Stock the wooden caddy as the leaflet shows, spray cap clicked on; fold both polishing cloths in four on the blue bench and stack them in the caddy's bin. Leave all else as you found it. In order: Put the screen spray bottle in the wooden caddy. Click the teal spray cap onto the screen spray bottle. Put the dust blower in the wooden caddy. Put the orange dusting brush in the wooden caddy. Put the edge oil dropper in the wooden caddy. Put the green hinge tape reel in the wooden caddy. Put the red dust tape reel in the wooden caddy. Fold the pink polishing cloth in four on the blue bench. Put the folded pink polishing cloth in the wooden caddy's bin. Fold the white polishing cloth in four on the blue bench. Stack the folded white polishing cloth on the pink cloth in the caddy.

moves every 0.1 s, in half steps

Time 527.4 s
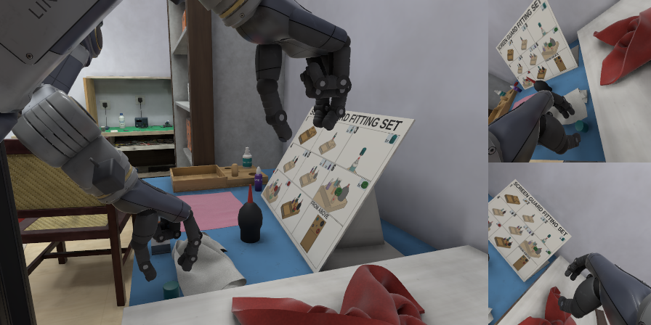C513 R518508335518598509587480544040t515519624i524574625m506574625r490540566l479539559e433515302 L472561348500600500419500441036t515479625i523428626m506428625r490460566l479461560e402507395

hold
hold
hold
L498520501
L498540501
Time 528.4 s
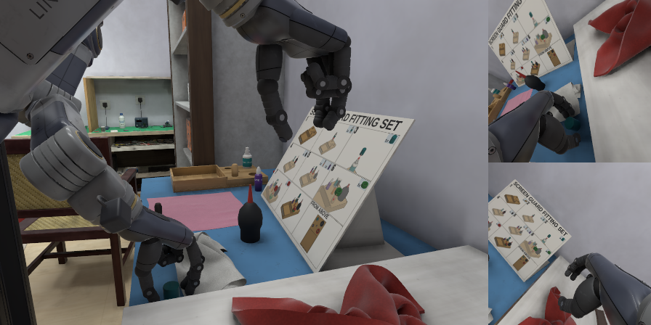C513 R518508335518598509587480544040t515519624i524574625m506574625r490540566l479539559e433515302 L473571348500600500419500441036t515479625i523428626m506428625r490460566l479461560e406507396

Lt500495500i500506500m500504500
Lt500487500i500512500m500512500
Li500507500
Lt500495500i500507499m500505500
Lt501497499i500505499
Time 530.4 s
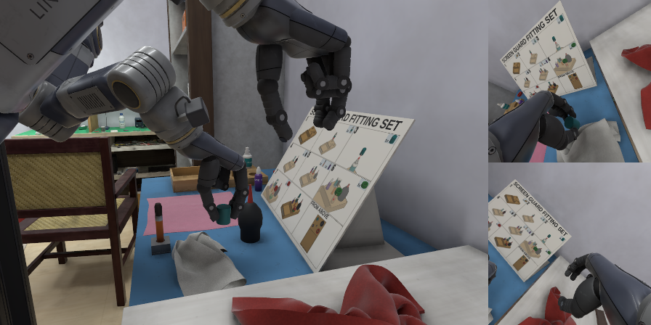C513 R518508335518598509587480544040t515519624i524574625m506574625r490540566l479539559e433516302 L493546369499600499419499442015t514468624i524438625m506439624r490458557l478458552e407509398

L550458599t503478492i498514495m500508497r500499499
L545462603t503477491m500509496e516508511
L540466607502498499500r500499499
L534468609t503478492
L529472612500498500500
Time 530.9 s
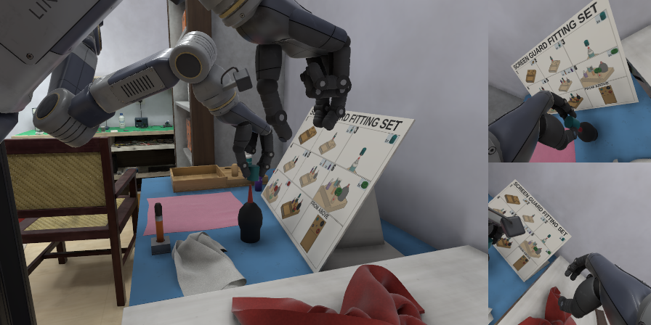C513 R518508335518598509587480544040t515519624i524574625m506574625r490540566l479539559e433516302 L505536398499600500419499441014t515467624i524438625m506439624r490457556l478458551e412512402

L524474614499496498500
L520476616t502479492e522508516
L516480617502498499500t502480493m500508497e526504514
L512480616502496499500
L508484618500496500500
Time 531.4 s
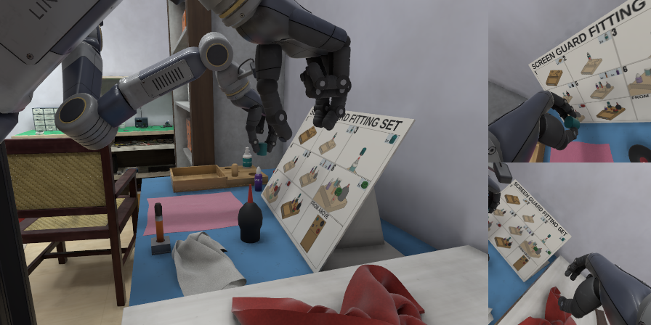C513 R518508335518598509587480544040t515519624i524574625m506574625r490540566l479539559e433516302 L511531430500600500421500439014t514468624i524438625m506439625r490457556l478458551e419514407

L506486618t502481494i497513496
L502488620500496500500t502484495i498512496m500507497
L498490621502494499500t502482494e537496523
L496492620i498512496
L493494618499496498500
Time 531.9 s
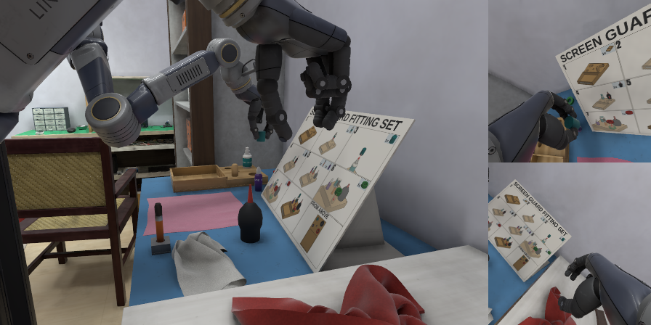C513 R518508335518598509587480544040t515519624i524574625m506574625r490540566l479539559e433516302 L511528463499600500423500436014t514468624i525439626m506439624r490457556l478458551e430514414

L490498620499494498500t502483494
L488500620500494500500e544492538
L487502618502494499500e546490542
L485504617502494499500e542492549
L481508618500494500500e539494554
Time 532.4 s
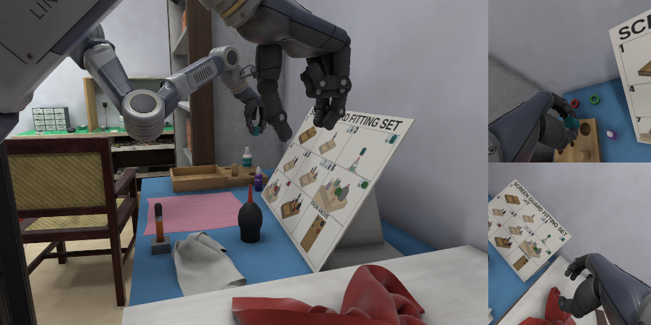C513 R518508335518598509587480544040t515519624i524574625m506574625r490540566l479539559e433516302 L508529495499600500427499432014t514468624i525439626m506439624r490457556l478458551e442513426

L478514617499494498500e537494559
L476522616501494497500e531496561
L476530609502494499500
L476538597500494500500
L482544567
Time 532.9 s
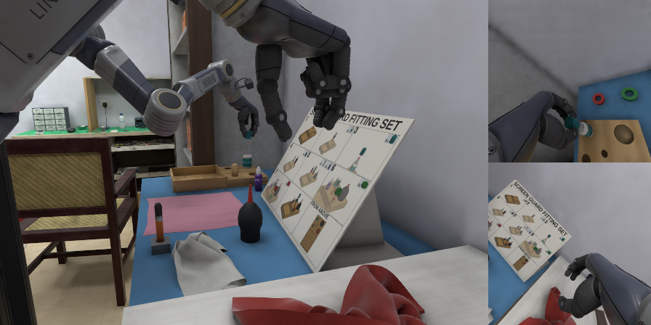C513 R518508335518598509587480544040t515519624i524574625m506574625r490540566l479539559e433516302 L503537525499600499430499428014t514468624i525439626m506439624r490457556l478458551e450512443

L489542535501496497500
L492524515
L497506503t502488497i497509497m501504499
hold
hold
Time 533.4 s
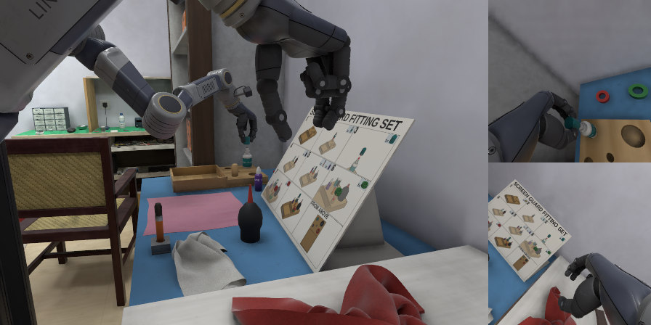C513 R518508335518598509587480544040t515519624i524574625m506574625r490540566l479539559e433516302 L502542527500600500431500427016t514469624i523439626m506439625r490457556l478458551e448514445

Lm500504498
hold
hold
L499508503
L501518502
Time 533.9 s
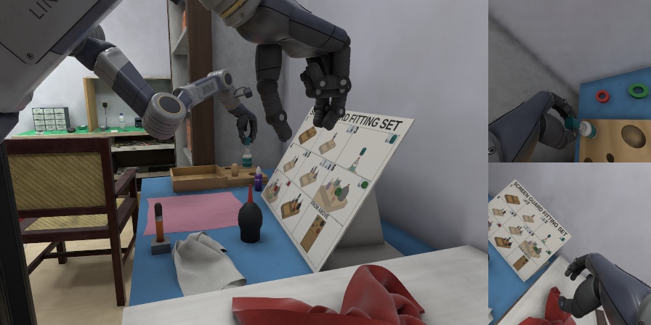C513 R518508335518598509587480544040t515519624i524574625m506574625r490540566l479539559e433516302 L502543528500600500431500427016t514469624i523439626m506439624r490457556l478458551e448514445

L499522503
L498522501
L498522501
L498520501
L498514501e501500497
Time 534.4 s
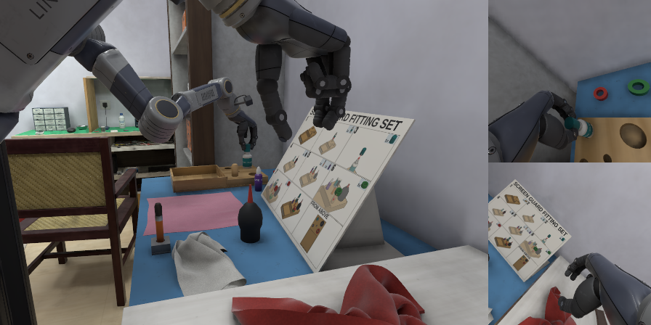C513 R518508335518598509587480544040t515519624i524574625m506574625r490540566l479539559e433516302 L502549528500600500431500427016t514469624i523439626m506439624r490457556l478458551e446517445

L498510501
L498510501
L498510501
L496512501t503486496
L496514501t503483494i499510496m500504498
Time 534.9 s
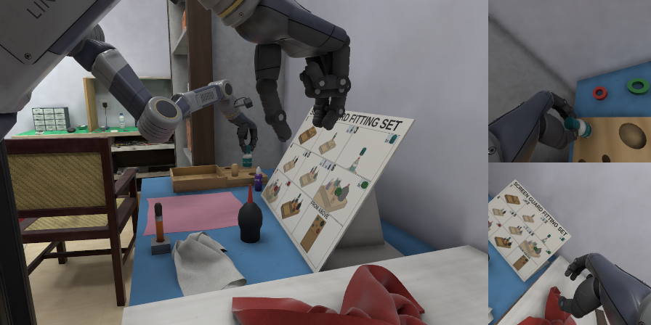C513 R517508335518598509587480544040t515519624i524574625m506574625r490540566l479539559e433516302 L503550527501600500431501427015t514469624i523439625m506439624r490457556l478458551e446517445

L497514503t503481494i498512496m500505498
Lt503479493i498513496m500507498
L496512501t503477492i497513495m500508497
Li497514495
L499500503500500500500
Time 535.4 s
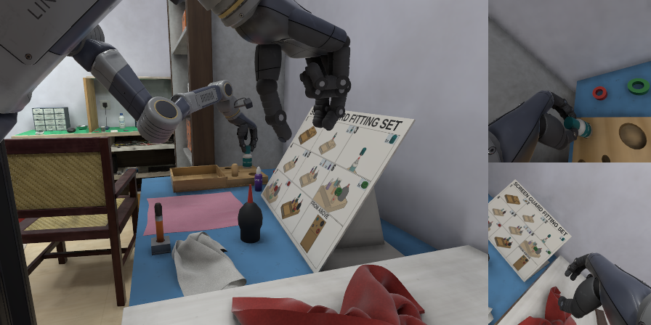C513 R518508335518598509587480544040t515519624i524574625m506574625r490540566l479539559e433516302 L503551527501600500431501427015t514469624i523439625m506439624r490457556l478458551e446517445

hold
hold
hold
hold
L498498501
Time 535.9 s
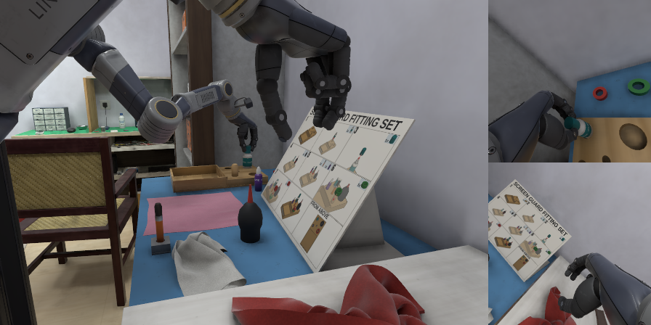C513 R518508335518598509587480544040t515519624i524574625m506574625r490540566l479539559e433516302 L503550528501600500431501427015t514469624i523439625m506439624r490457556l478458551e446517445

hold
L499500503
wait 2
Lt502487496i499508497m500504498
Lt500499500i500501500m500501500
Lt500501500i500499500m500499500
Lt500503500i499497500m500497500
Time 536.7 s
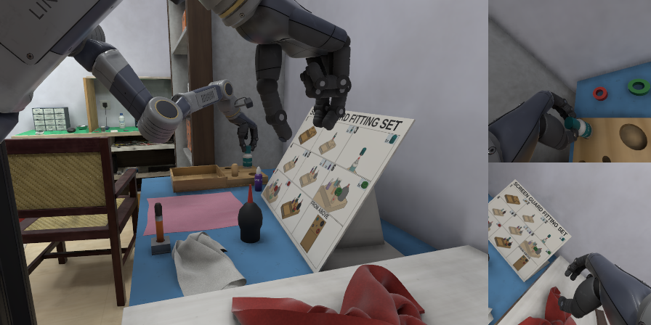C513 R518508335518598509587480544040t515519624i524574625m506574625r490540566l479539559e433516302 L503550528501600501431501427018t514471624i524437626m506438625r490457556l478458551e446517445

Lt500503500i499496500m500496500
Lt500505500i500493500m500494500r500501502l500501501
Lt501504500r500501504l501502503
Li501497500m500497501l500501503
Lr500501506l501501505
